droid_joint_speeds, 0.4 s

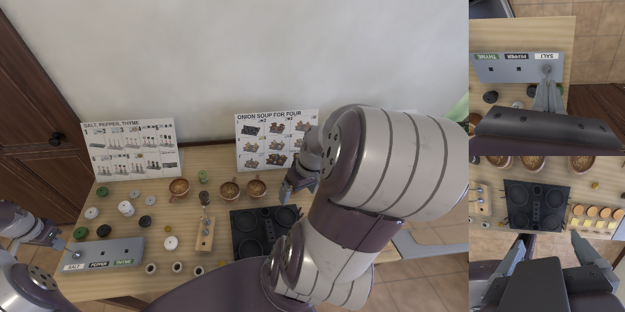R joints 38 -10 12 133 -1 44 -38, 240 -332 1173, 0 -1 -100, 0 -100 1, 94. L joints 32 45 12 87 0 37 -60, 450 427 1005, 1 0 -100, 47 88 0, 5. Torso joints 830. Base. Head -22 48. Camera 15 -30 1704, 62 -26 -74, -38 -92 0

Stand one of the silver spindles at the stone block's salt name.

[0.00, 0.00, 0.00, 0.00, 0.00, 0.00, 0.00, 0.00, 0.00, 0.04, 0.02, -0.02, 0.00, -0.04, 0.00, 1.00, 0.000, 0.000, 0.000, 0.000, 0.00, 0.00]
